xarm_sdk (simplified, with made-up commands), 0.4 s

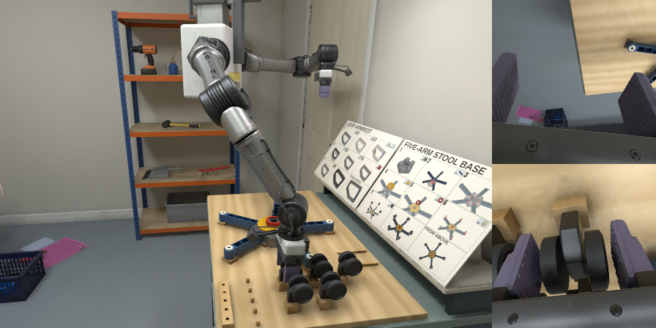R 377 -603 898, -4 -1 -100, -34 94 0, 62. L 470 130 1311, 0 0 -100, 0 -100 0, 94. Base. Camera 403 -1315 1406, -19 94 -29, 98 20 1
right.set_servo_cartesian([377.0, -602.8, 898.1, 179.9, -2.4, -160.4])
right.set_gripper_position(565)
left.set_servo_cartesian([469.7, 130.1, 1311.5, -180.0, 0.0, 0.0])
left.set_gripper_position(850)
base.move(0.0, 0.0, 0.0)

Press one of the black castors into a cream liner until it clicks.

right.set_servo_cartesian([376.2, -603.0, 876.9, 180.1, -2.3, -160.3])
left.set_servo_cartesian([469.8, 130.3, 1311.6, -180.0, 0.0, 0.0])
